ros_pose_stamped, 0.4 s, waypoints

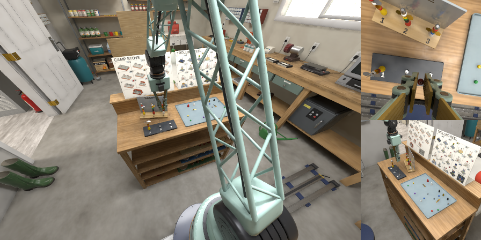R 741 67 1038, 1 -2 -100, 0 -100 2, 13. Camera 57 182 1582, 67 -25 -70, -34 -94 0
pose: {position: {x: 0.7406, y: 0.0671, z: 1.0384}, orientation: {x: 1.000, y: 0.000, z: 0.003, w: 0.008}}
gripper: {position: 0.0130}

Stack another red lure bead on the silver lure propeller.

pose: {position: {x: 0.7287, y: 0.1649, z: 1.0354}, orientation: {x: 1.000, y: 0.001, z: 0.000, w: -0.001}}
gripper: {position: 0.0087}
